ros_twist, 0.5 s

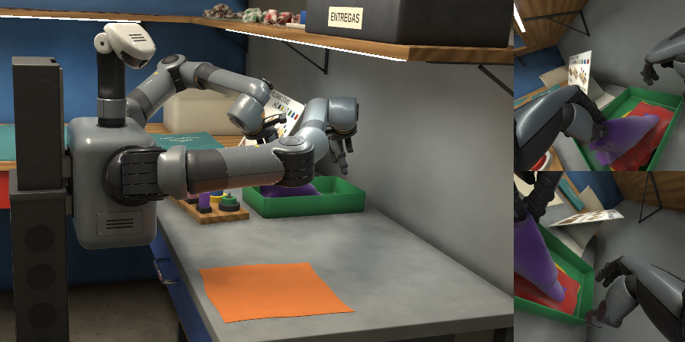R 690 106 144, 32 12 -94, 25 95 20, 59, tips 16 9 124, 27 85 125, 6 85 125, -13 40 67. L 521 162 145, 40 5 -92, -42 -88 -23, 0, tips 17 -36 124, 24 -51 125, 6 -47 124, -14 -43 56. Base. Camera -149 -1466 549, 34 91 -24, 94 -34 5

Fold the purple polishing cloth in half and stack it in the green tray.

right_twist: {linear: {x: -0.007, y: -0.077, z: 0.022}, angular: {x: 0.04, y: 0.23, z: -0.03}}
right_gripper: {position: 0.060}
right_thumb: {thumb_x: 0.000, thumb_y: 0.000, thumb_z: 0.000}
right_index: {index_x: 0.000, index_y: 0.000, index_z: 0.000}
right_middle: {middle_x: 0.000, middle_y: 0.000, middle_z: 0.000}
right_ring: {ring_x: 0.000, ring_y: 0.000, ring_z: 0.000}
left_twist: {linear: {x: -0.005, y: -0.003, z: 0.060}, angular: {x: 0.10, y: -0.01, z: -0.04}}
left_gripper: {position: 0.001}
left_thumb: {thumb_x: 0.000, thumb_y: 0.000, thumb_z: 0.000}
left_index: {index_x: 0.000, index_y: 0.000, index_z: 0.000}
left_middle: {middle_x: 0.000, middle_y: 0.000, middle_z: 0.000}
left_ring: {ring_x: 0.000, ring_y: 0.000, ring_z: 0.000}
cmd_vel: {linear: {x: 0.000, y: 0.000}, angular: {z: 0.000}}
